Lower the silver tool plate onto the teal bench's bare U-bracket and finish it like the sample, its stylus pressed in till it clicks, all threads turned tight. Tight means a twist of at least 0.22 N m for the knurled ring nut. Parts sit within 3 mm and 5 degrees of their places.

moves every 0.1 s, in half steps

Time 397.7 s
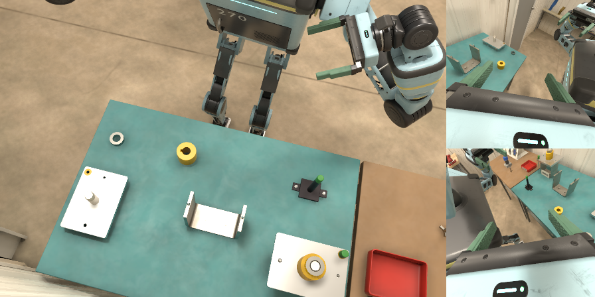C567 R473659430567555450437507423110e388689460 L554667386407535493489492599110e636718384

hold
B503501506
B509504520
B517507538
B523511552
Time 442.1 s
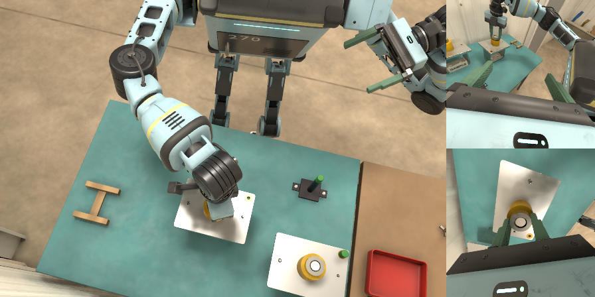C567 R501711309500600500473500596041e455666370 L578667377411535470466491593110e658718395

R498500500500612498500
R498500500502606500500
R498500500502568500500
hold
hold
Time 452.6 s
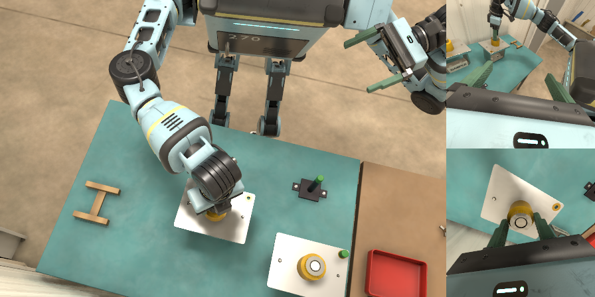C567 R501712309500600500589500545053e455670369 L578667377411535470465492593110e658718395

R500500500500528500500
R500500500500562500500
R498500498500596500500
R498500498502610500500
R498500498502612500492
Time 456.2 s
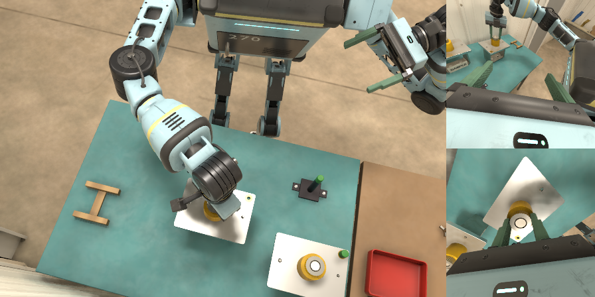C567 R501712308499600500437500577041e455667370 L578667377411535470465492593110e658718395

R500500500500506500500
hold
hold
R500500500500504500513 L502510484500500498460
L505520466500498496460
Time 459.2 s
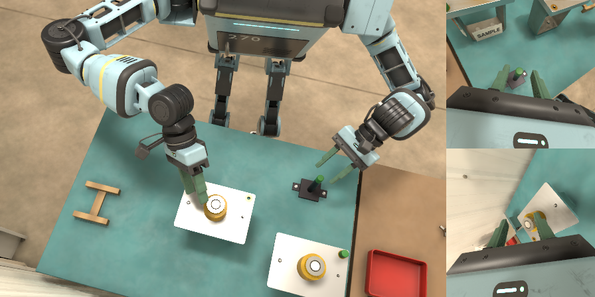C567 R491697309524571433448567553054e415670389 L572724333443571458441500581044e650731397

L486538486
L490526492
L494514496
hold
hold
hold
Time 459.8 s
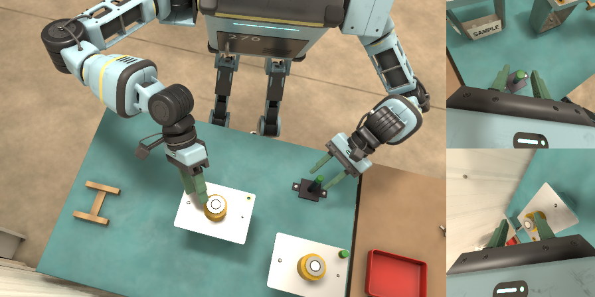C567 R491697309524571433448567553054e415670389 L570730331443571458441500581044e648734398

L502498500500498500460
L502498500500498500460
L500500500500500500460
L500500500500500500473
hold
hold
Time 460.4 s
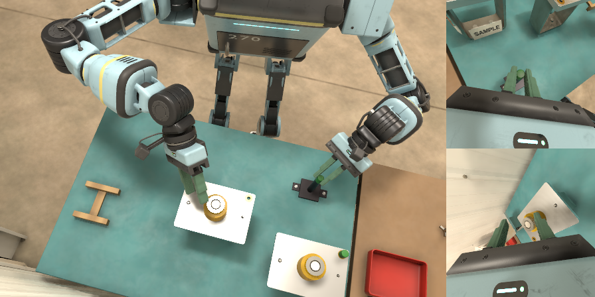C567 R491697309524571433448567553054e415670389 L570730331443571458440500580016e648734398

L500490500
L500474500
L500456500
L500444500
L500436500
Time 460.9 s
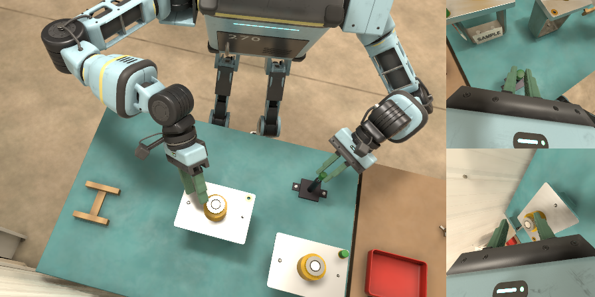C567 R491697309524571433448567553054e415670389 L570721331443571458440500580016e647730393

L500434500
L498438500
L498444500e485476466
L486452496
L468458489500498500500
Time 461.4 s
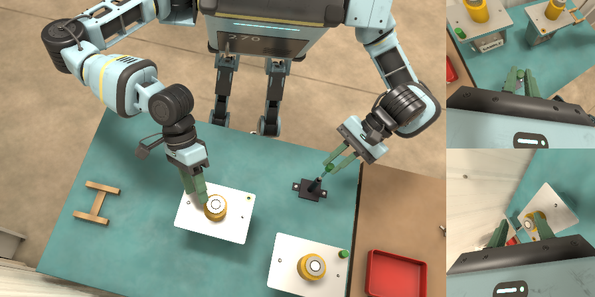C567 R491697309524571433448567553054e415670389 L569705331443571458440500580016e644723383

L446462481500494500500
L425464472500490500500
L411468468500490500500
L405472466498490500500
L405476466498490500500
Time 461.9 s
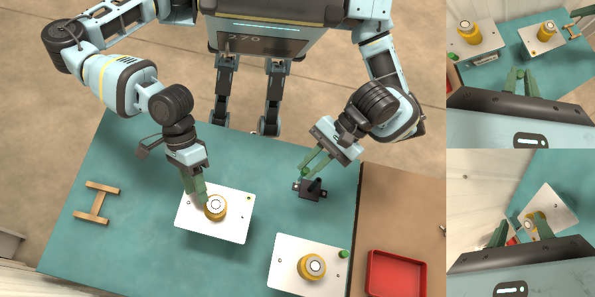C567 R491697309524571433448567553054e415670389 L551697325447571455435500576016e626715368

L403480466500490502500
L409486468500490502500e415478468
L417492470498490500500
L430498476498492500500
L446504481
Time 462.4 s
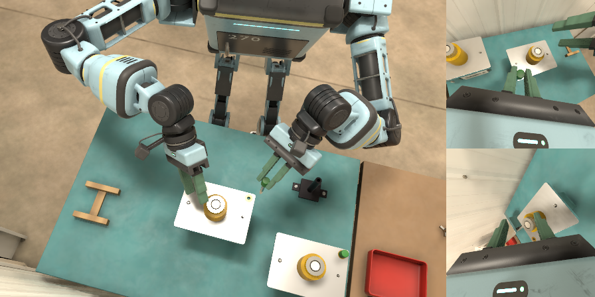C567 R490697309524571433448567553054e415670389 L525693316452571449428501569016e605708360

L466512487500498502500
L484516494
L496514498
L500508500
hold
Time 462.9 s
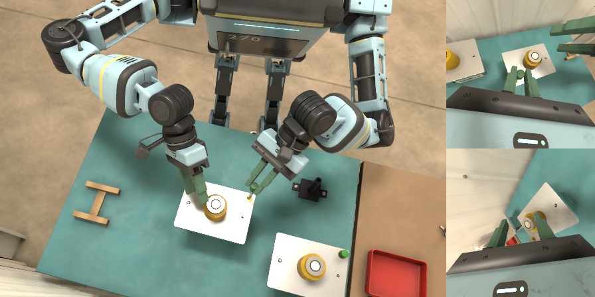C567 R491697309524571433448567553054e415670389 L521696314452571449427500569016e602709360

hold
hold
L500502500
L500506502
L500510504
L500512502
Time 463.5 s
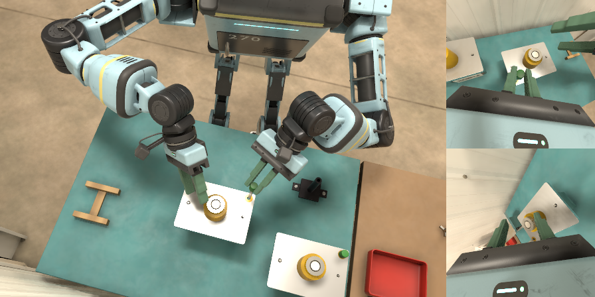C567 R491697309524571433448567553054e415670389 L521698315452571449427500569016e603710360

L500512500
L500510500
L498510502
L498510502498500498500
L498512502496500496500
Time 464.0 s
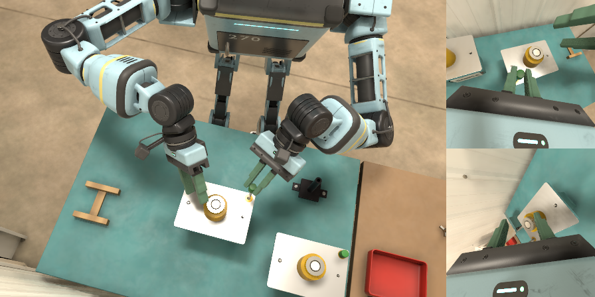C567 R491697309524571433448567553054e415670389 L520700315452571448427501569016e603712361

L498512502496500496500
L498512502496500496500
L498510502496500496500
L498510502496500496500
L500512500
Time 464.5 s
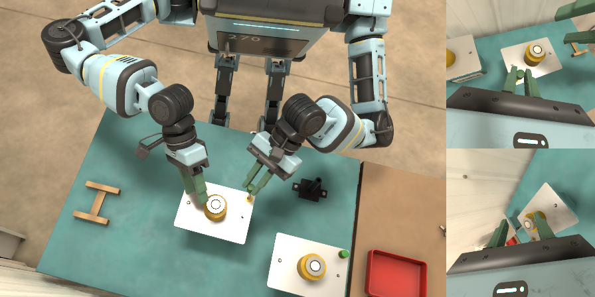C567 R491697309524571433448567553054e415670389 L520704316455571446428507569016e603713362

L500512500498500498500
L500512500
L502512498
L502512498
L502512498502498500500
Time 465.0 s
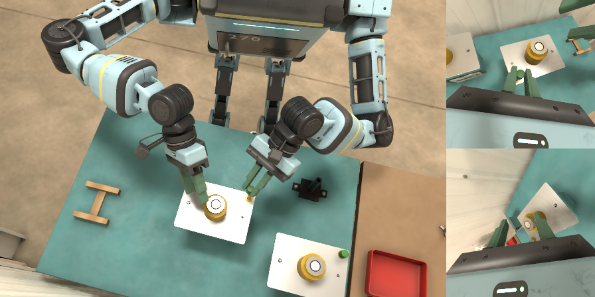C567 R491697309524571433448567553054e415670389 L520707316455571445428507569016e604715362

L504512496502498502500
L504510496504500504500
L504510496504500506500
L502510498504500504500
L502512498504500502500
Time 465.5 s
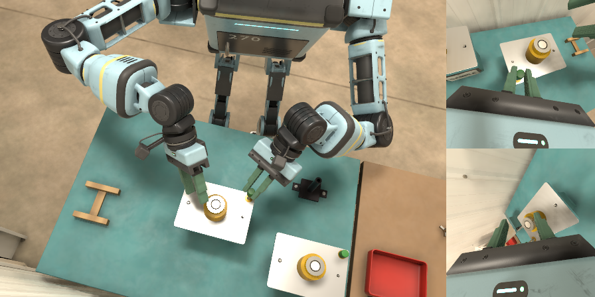C567 R491697309524571433448567553054e415670389 L521710315452571448427501569016e605717364

L500512500
L500512500500500500500
L500510500
L500510500
L500512500
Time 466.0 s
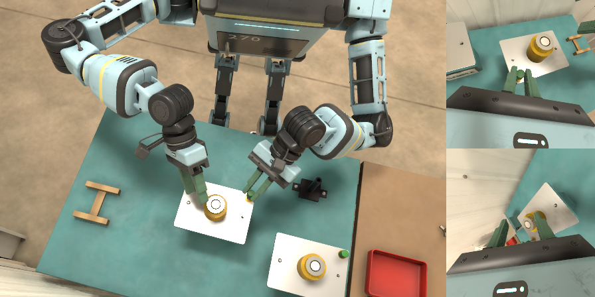C567 R491697309524571433448567553054e415670389 L521713315452571449427501569016e606719365

L500512500
L500512500
L500512500
L500512500
L500510500
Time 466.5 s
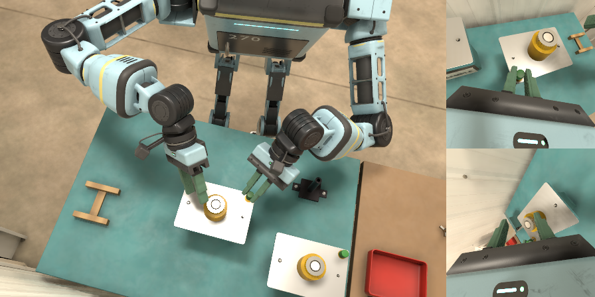C567 R491697309524571433448567553054e415670389 L521716315452571448427501569016e607721366

L500510500
L500512500
L500512500
L500512500
L500512500
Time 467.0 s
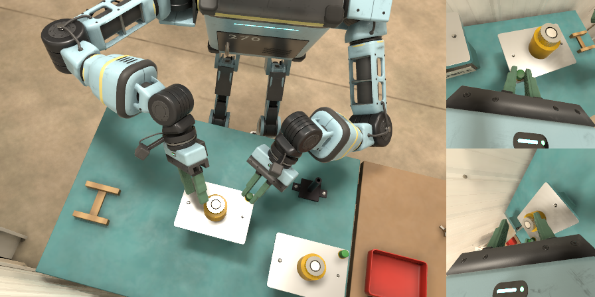C567 R491697309524571433448567553054e415670389 L521719315452571449427501569016e607722367

L500510500
hold
L500510500
hold
L500500500500500500500
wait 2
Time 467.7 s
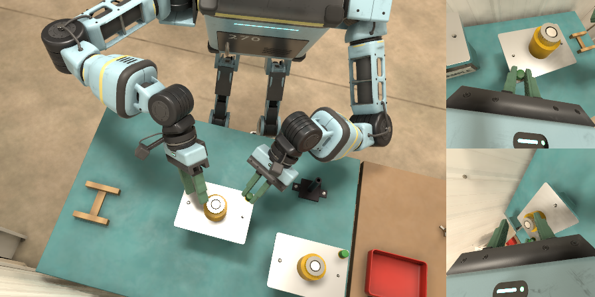C567 R491697309524571433448567553054e415670389 L521719315451570448427501569016e608723367

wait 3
L500502500502500500500
L500504500
L500506500502500498500
L500510500502500498500
L500512500
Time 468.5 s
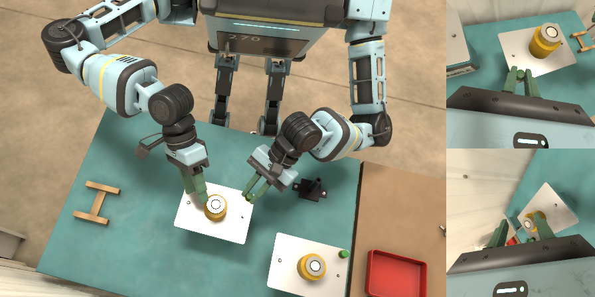C567 R491697310524571433448567553054e415670389 L521719315452571448427500569016e608723367

L500516500
L500518500
L500522500
L500524500504500498500
L500500498500500500500
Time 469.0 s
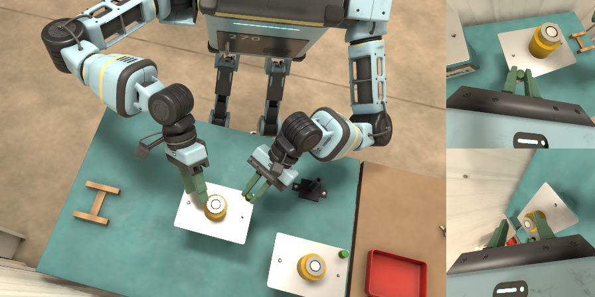C567 R491697310524571433448567553054e415670389 L521719315451570448427500569016e608723367

L500500498502500498500
hold
hold
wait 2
L500498500502500500500
hold
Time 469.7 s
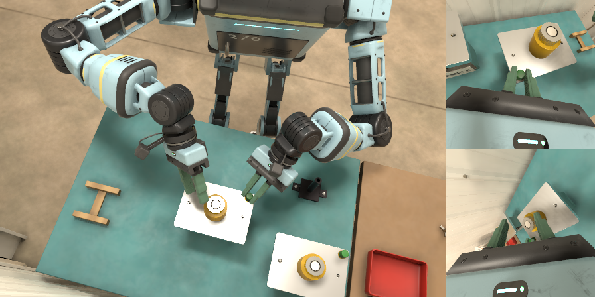C567 R491697309524571433448567553054e415670389 L521719315451571449428500569016e608723367

hold
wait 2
L500498500502500500524
hold
L500498500
hold
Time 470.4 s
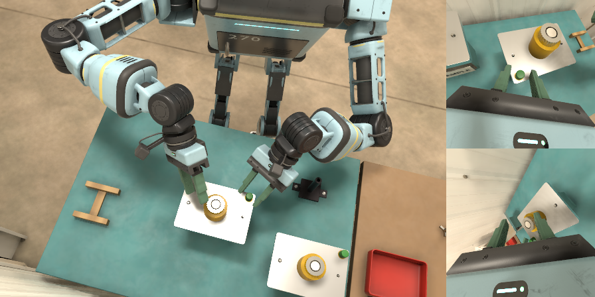C567 R491697309524571433448567553054e415670389 L520719315451571449428500569040e607722367

hold
hold
L504492504
L508478508
L516468514498498500500
L524466519498498498500
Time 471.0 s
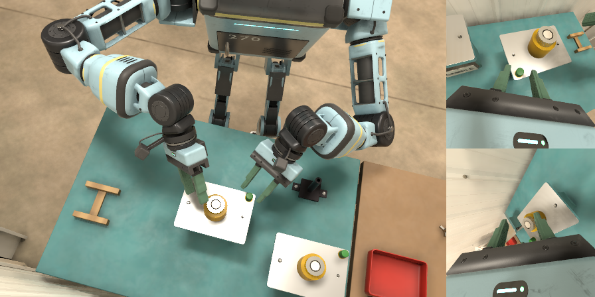C567 R491697309524571433448567553054e415670389 L523714317452571449427500568040e608721366

L538472523498498496500
L553482525498496496500
L561492527496494496500
L558496523496494496500
L544498519
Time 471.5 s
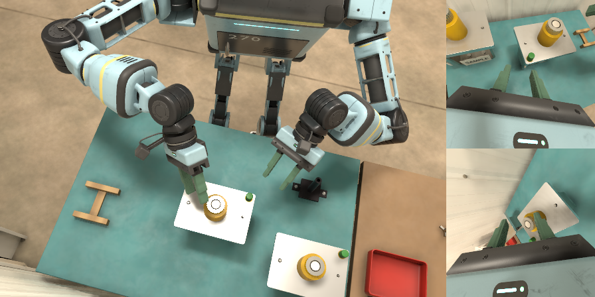C567 R491697309524571433448567553054e415670389 L537710323457571445424505565040e618720368

L530498513500498498500
L516498508
L506500502
hold
hold
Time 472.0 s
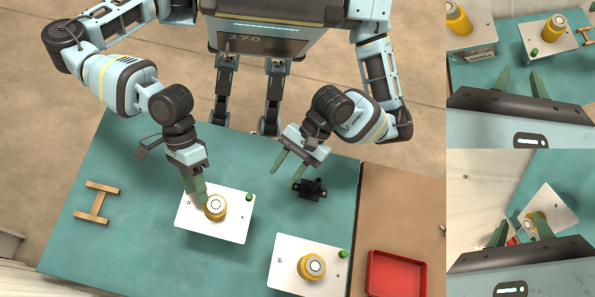C567 R491697309524571433448567553054e415670389 L540710325457571444424505565040e622720369

L500500500
hold
hold
hold
hold
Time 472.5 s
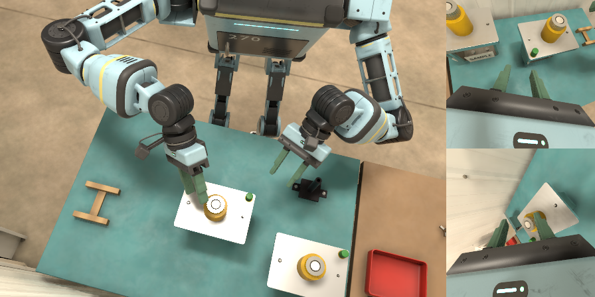C567 R491697309524571433448567553054e415670389 L540710325457571444424505565040e622720369

done
